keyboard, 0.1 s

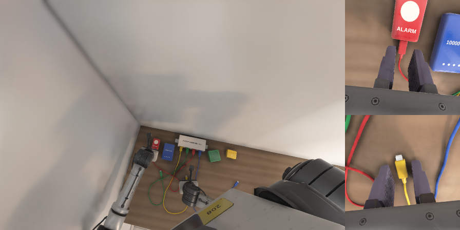R 84 880 -74, 0 97 24, 100 0 2, 28. L -122 833 92, 7 95 29, 97 0 -24, 22. Base. Head -29 69. Camera 896, 0 93 36, 100 0 0

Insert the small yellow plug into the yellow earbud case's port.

R> x28
